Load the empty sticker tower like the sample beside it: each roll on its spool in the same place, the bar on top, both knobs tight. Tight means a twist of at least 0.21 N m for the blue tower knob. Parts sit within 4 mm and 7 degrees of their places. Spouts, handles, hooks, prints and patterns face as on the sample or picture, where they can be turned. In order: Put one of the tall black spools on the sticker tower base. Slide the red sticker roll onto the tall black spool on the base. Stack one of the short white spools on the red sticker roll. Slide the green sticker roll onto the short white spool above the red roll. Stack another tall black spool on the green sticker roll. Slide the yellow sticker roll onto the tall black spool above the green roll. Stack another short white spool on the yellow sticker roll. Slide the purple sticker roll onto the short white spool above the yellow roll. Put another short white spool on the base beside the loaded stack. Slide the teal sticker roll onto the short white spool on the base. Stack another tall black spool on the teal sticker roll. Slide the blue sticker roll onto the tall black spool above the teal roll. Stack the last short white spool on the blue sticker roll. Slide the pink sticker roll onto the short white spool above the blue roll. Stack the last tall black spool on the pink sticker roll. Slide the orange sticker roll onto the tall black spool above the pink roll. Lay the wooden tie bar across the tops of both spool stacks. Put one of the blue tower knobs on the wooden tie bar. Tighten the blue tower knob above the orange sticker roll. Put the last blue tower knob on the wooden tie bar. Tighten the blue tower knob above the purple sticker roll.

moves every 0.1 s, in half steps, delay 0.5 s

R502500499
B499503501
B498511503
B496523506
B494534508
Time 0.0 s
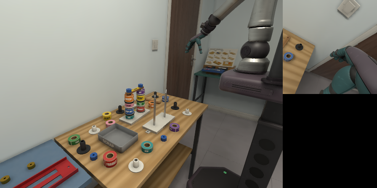C521 R594522531500600500431500573096t515488623i521606624m504606625r487607622l472604602e636426440

B492544511
B490553513
R501498497 B489559515
B488564516
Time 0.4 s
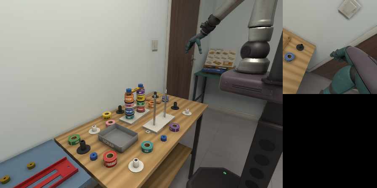C521 R592522530500600500431500572096t515488623i521606624m504606625r487607622l472604602e635426439

B488566517
B488566517
B488565517
B488562516
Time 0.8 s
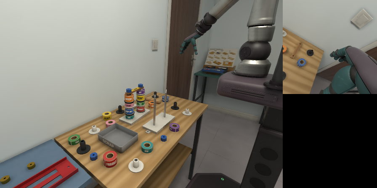C521 R577522511500600500428500570096t515488623i521606624m504606625r487607622l472604602e624426424

B489556514
B491548512
B493540510
B495530508
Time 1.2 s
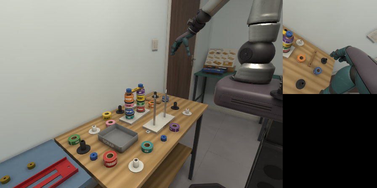C521 R556522484500600500425500566096t515488623i521606624m504606625r487607622l472604602e608426400

B497519505
hold
hold
hold
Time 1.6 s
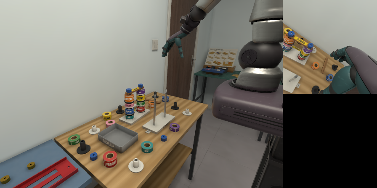C521 R540521461500600500422500563096t515488623i521606624m504606625r487607622l472604602e595426378

hold
hold
hold
hold
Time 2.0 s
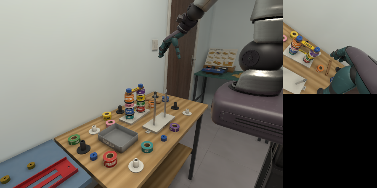C521 R535522454500600500422500562096t515488623i521606624m504606625r487607622l472604602e590426370

hold
hold
Rr500499500
Ri501500500m501500500r500480501l501492504
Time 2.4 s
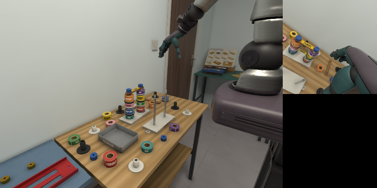C521 R536522455500600500422500562096t515488623i521606624m504606625r487607622l472604602e590426370

Ri502500500m502500500r501448487l503463506
Ri502500500r502438457l507439486
Rr502460448l506448460
Rr502488462l504475456
Rr501499488l500497472
Rr500500498l500500492
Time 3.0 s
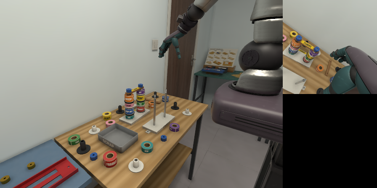C521 R535522454500600500422500562096t515488623i521606624m504606625r487601622l472602603e590426370

R503502501t500505501i500493501m500494500r500500497l500501496
R507510505498506501500t500512501i500485501m500488500
R510522511497514504500t500513501i501486501m500488500
R516538519494526505500t500513500i501489500m500488500
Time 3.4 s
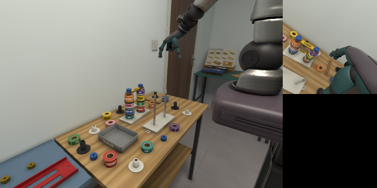C521 R536522454500600500422500562096t515488623i523606624m506606625r490540571l479538571e590426370

R522552525493534508500t500512500i500489500m500488500
R527562531491540509500t500513500i500489500m500488500
R530568532492542511500t500512500i500489500m501488500
R531570534492544511500t500510500i500495500m501489500
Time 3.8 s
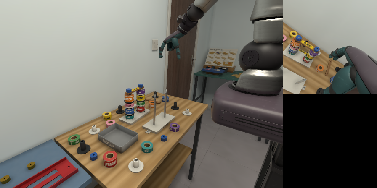C521 R536522455500600500422500563090t515494624i523597626m506600625r490540567l478539560e590426370

R531572534495544512500t500503500i500495500m500495500
R531570534495544512500t500502500m500497500
R530570532497542511500t500502500m500498500
R525560523496534509500m500499500e553522576
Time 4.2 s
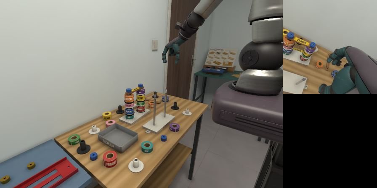C521 R539530458495600496435500576058t515510624i524581626m506584625r490540566l478539560e588427376

R519542515497526506500t500507499i500496499m500496499r500500499l501500499e583524569
R514526511498520505500t500501500i500500499m499500500r499500500l501500500e590524557
R512518510500516504500i500501500m500501500r499500500e585526551
R510516511500514504500r500500501e568526544
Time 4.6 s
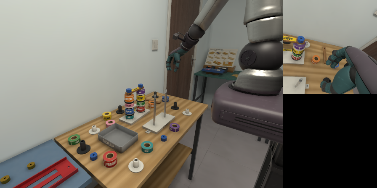C521 R543543465487599494457500590041t515518624i524574626m506575625r490540566l478539560e586429387

R507518510500514504500e552526539
R515532515499522507500e556538552
R520550521499532512500
R528564528500540513500
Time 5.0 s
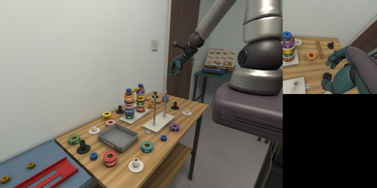C521 R547552468482598494474501597034t515523624i524571625m506572625r490540566l479539559e597433399

R529570530501544515500
R529572530503546514500
R526572529503546514500
R528572528503546514500e540598569
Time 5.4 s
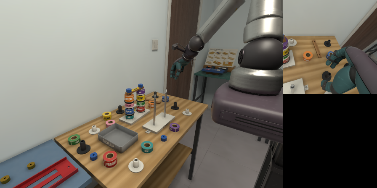C521 R548556470479598496484500599038t515521624i524573625m506574625r490540567l479539560e608438407

R528572528502544512500e533598564
R528572528504544512500
R527572526506544512500
R525574527508546512500
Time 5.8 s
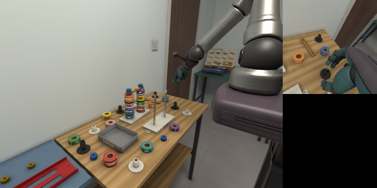C521 R553568476470595503509500600038t515521624i524573625m506574625r490540567l479539560e620452422

R525574526508546512500
R524570524507542510500e500594538
R522562520506538508500e498588530
R517550516505532506500
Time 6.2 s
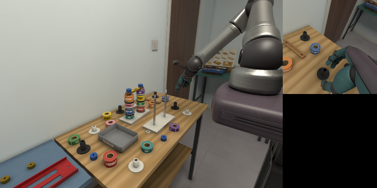C521 R557580482464593513536501593038t515521624i524573625m506574625r490540567l479539560e626469434

R512538510505524504500
R506524503504514503500
hold
R501502497503502501500
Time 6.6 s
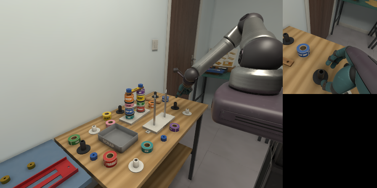C521 R562593488463589527560500580038t515521624i524573625m506574625r490540567l479539560e627486442

hold
hold
R491518509
R482538518t500505500i500495500m500495500
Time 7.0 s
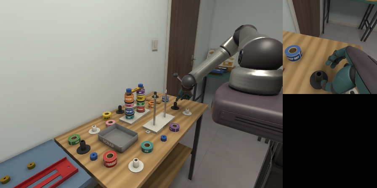C521 R564601490465587535572500570038t515521624i524573625m506574625r490540567l479539560e626496445

R476556524
R479558520t500505500i500495500m500495500
R486548512t500504500i500495500m500495500e480542513
R493532504t500504500i500495500m500495500e492530506
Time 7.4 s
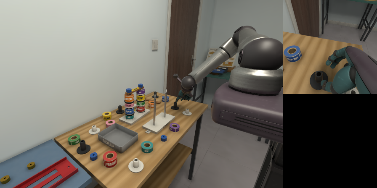C521 R564601490465586536572500569038t515521624i524573625m506574625r490540567l479539560e626497446

Rt500504500i500495500m500495500e501516502
Rt500504500i500494500m500495500
Rt499500500i500499500m500499500
Rt500505498i499498499m500499499r500500499l500500499
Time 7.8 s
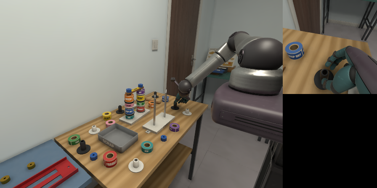C521 R561610494465587536572500569028t515525624i524568625m506569625r490540567l479539560e622504449

Rt501511497i499496498m500497498r500500497l500500497
Rt501514496i499494498m500495498
Rt501512497r500500497l501500497
R501498497t501512497i499493498m499494498r500500497
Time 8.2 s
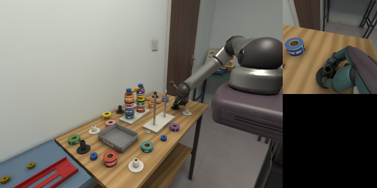C521 R560614495465586536572500569020t515529625i524563626m506563626r490540567l479539560e621508449

Rr500500497l501501498
Rr500500497l500500498
hold
R501498497r500501497l500500498
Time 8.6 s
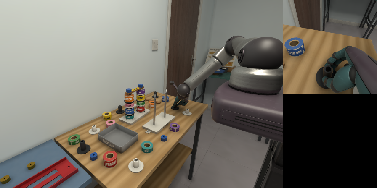C521 R560614495465586536572500569018t515530624i524563625m507563625r490540564l479539557e621508449

hold
hold
R501478497500498500500r500501498l500501498
R501456497499494498500
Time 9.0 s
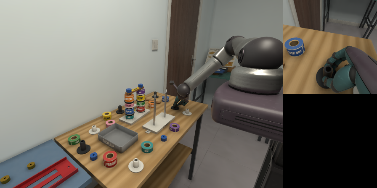C521 R560614495465586536572500569017t515530624i524562625m506563625r490540560l479540554e621508449

R499424498499488498500
R497406495497484499500r499502499l500501499e527414475
R494388488500482500500
R489380479500480500500
R479378468500480500500e513390455
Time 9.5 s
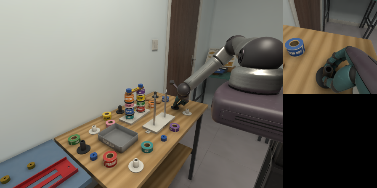C521 R560612495465587536572500569017t515530624i524562625m506563625r490541557l479541552e621508449

R472382458499480498500e508394451
R463390447499478498500e501402450
R458398436499478498500e494406449
R451408428499478498500e486414451
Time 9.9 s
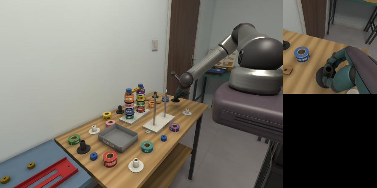C521 R559596494463587532565500576017t515530624i524562625m506563625r490543556l478542551e624494446

R445416420497480499500e481424454
R441426416497480499500e478432457
R438432411500480500500e474438459
R436440407500478500500e470446464
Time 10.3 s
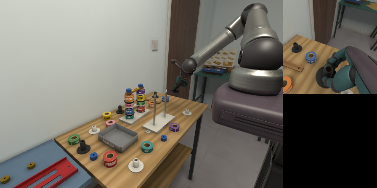C521 R554575486460587527555500583017t515530624i524562625m506563625r490543556l478542550e626475437

R435446405500478500500e466452466
R431456403499478498500e460460476
R430466401499478498500e455470487
R429484397499478498500e444484504
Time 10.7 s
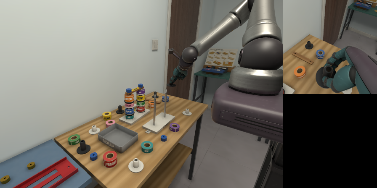C521 R544561472457588521544500590017t515530624i524562625m506563625r490543556l478542550e623461429

R430500401499480498500e432498522
R437520409497480499500e425516537
R446534422498482501500e425528546
R461538442500486500500e434532543
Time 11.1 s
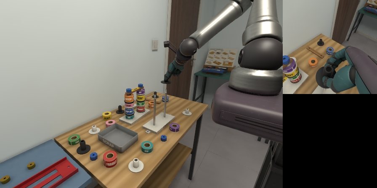C521 R532552455456588515532500595017t515530624i524562625m506563625r490543556l478542550e617452423

R474532459500490500500e448530534
R486518478
R497508490
hold
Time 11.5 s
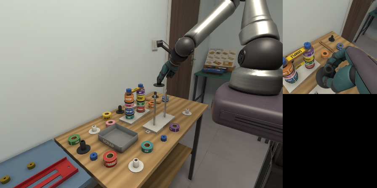C521 R520552438455589509520500598017t515530624i524562625m506563625r490543556l478542550e605450426

hold
hold
hold
hold
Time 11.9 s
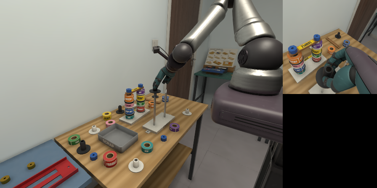C521 R516558431455589506515500599017t515530624i524562625m506563625r490543556l478542550e596455432

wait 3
R504508498501500502500
R504518498503500501500
R504532498
R504540498
R504550498
R504562498
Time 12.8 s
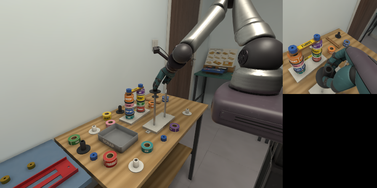C521 R516558431455589506515500599017t515530624i524562625m506563625r490543556l478542550e595456433

R502582499e457582552
R502598499e452602554
R502610499e450614551
R501614497e451614544
